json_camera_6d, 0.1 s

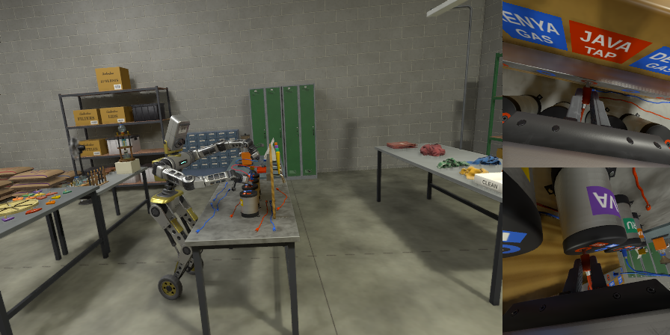R -15 117 2158, 57 30 77, -79 -7 61, 15. L 92 -17 2276, 56 82 14, -6 21 -98, 15. Base. Camera 1500, -7 -97 -21
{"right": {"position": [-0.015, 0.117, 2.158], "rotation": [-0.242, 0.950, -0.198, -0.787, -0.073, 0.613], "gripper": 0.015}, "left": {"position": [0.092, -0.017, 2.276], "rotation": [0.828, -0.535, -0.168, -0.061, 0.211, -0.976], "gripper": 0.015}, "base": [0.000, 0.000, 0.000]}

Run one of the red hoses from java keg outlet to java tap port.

{"right": {"position": [-0.014, 0.128, 2.161], "rotation": [-0.251, 0.945, -0.212, -0.787, -0.071, 0.613], "gripper": 0.000}, "left": {"position": [0.099, -0.018, 2.277], "rotation": [0.822, -0.543, -0.169, -0.060, 0.212, -0.975], "gripper": 0.000}, "base": [0.000, 0.000, 0.000]}
